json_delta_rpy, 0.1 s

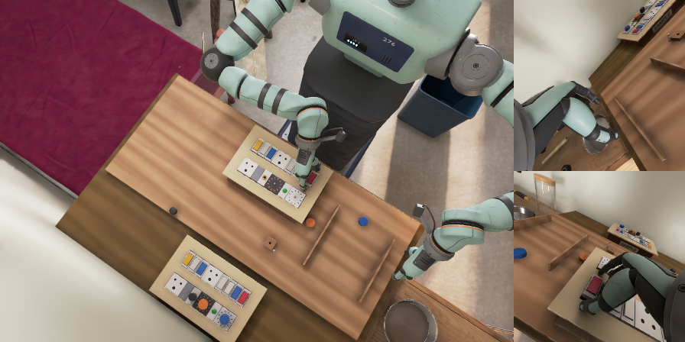R 424 54 81, 0 41 -91, 100 -1 0, 38, tips 13 5 104, 13 75 105, 5 36 58. L 512 351 169, 0 0 -100, -100 1 0, 36, tips 13 -6 104, 13 -73 105, 5 -37 63. Base. Camera 708 57 1107, -20 -13 -97, -55 83 0

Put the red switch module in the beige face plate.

{"right": {"grip": 0.54, "index": {"index_x": 0.0, "index_y": -1.4, "index_z": 0.1}}}
